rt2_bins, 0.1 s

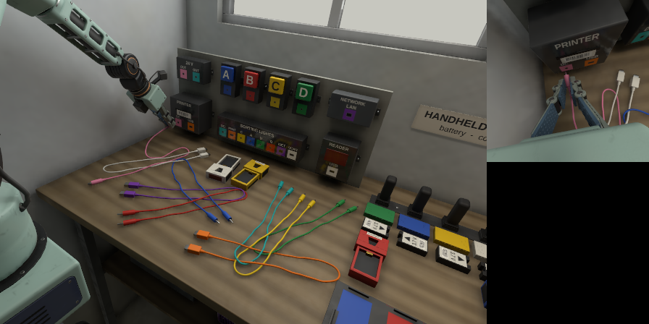R 671 316 879, 60 4 -80, 6 -100 0, 11. Base. Camera -10 -394 1307, 75 42 -52, 53 -84 8

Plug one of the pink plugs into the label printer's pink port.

0 130 128 128 128 128 128 255 128 128 128
